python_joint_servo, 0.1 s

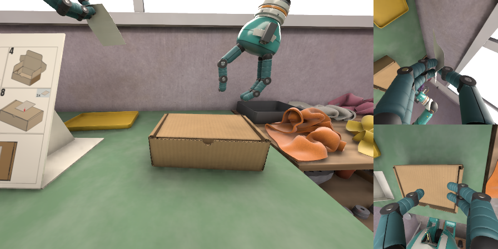R joints 96 56 -69 82 -73 79 -40, 549 -119 999, 0 33 -94, -6 -94 -33, 44, tips 0 -31 145, 12 30 147, -12 30 147. L joints 130 86 -112 94 -40 28 -9, 628 249 1185, 66 -56 -51, 59 -4 81, 0, tips 0 8 145, 12 -4 145, -12 -5 146. Torso joints 463. Base. Head 0 22. Camera 200 0 1048, 93 0 -37, 0 -100 0
right.servo_j([1.678, 0.976, -1.212, 1.439, -1.270, 1.379, -0.694])
right.gripper.move(0.044)
right.move_thumb(0.000, -0.031, 0.145)
right.move_index(0.012, 0.030, 0.147)
right.move_middle(-0.012, 0.030, 0.147)
left.servo_j([2.267, 1.504, -1.963, 1.634, -0.701, 0.496, -0.161])
left.gripper.move(0.000)
left.move_thumb(0.000, 0.008, 0.145)
left.move_index(0.012, -0.004, 0.145)
left.move_middle(-0.012, -0.005, 0.146)
torso.move(0.463)
base.move(0.000, 0.000, 0.000)
head.move(-0.001, 0.380)

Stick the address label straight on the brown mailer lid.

right.servo_j([1.680, 0.965, -1.213, 1.428, -1.275, 1.375, -0.694])
left.servo_j([2.438, 1.432, -2.137, 1.786, -0.876, 0.359, 0.104])
left.move_thumb(0.000, 0.002, 0.143)
left.move_index(0.012, 0.001, 0.143)
left.move_middle(-0.012, -0.001, 0.144)
head.move(0.002, 0.381)
